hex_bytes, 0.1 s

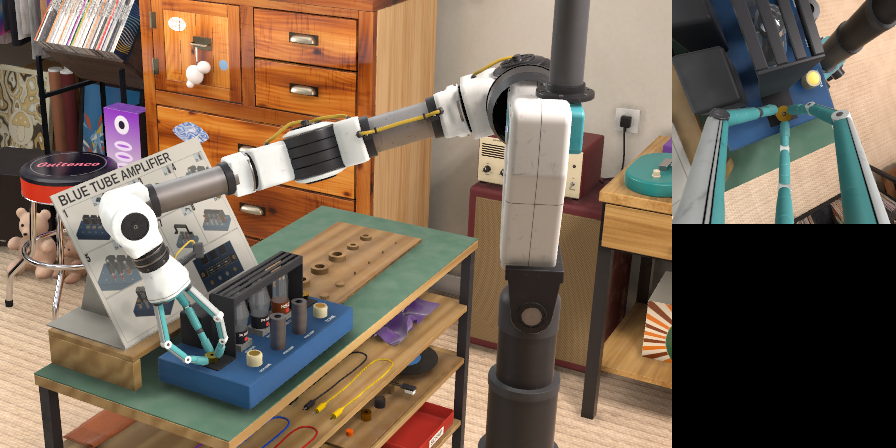R -216 914 1694, 41 91 11, 22 2 -98, 18, tips 0 -18 199, 13 5 198, -12 8 197. Base. Camera 992, 0 37 93, 100 -1 0

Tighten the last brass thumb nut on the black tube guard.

7FC7F97FF83C8025C5E208007E780481480F8027E77FF801800800800
